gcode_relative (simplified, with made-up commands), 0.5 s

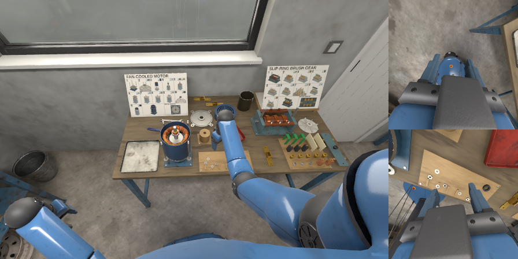R 570 -264 146, 0 0 -100, 40 -91 0, 67. L 332 443 224, 13 12 -98, 67 -75 0, 58. Base. Head -13 53. Camera 101 -15 953, 59 -13 -80, -22 -98 0

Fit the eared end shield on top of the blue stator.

T1 G91 G1 X0.2 Y0.2 Z0.4 A0.1 B0.4 C0.0 S67.0
M100 (base) 42.7 -26.0 3.3
